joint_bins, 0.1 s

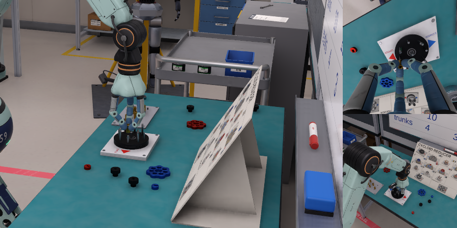R joints -1 25 108 0 39 -42, 453 5 82, 0 0 -100, 73 68 0, 6, tips 0 -10 146, 11 6 146, -10 6 147. Torso joints 262. Base. Camera 957 -1376 656, -25 90 -34, 96 28 5

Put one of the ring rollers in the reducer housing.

128 128 128 128 128 128 0 128 128 128 128 128 128 128 128 128 128 128 128 128
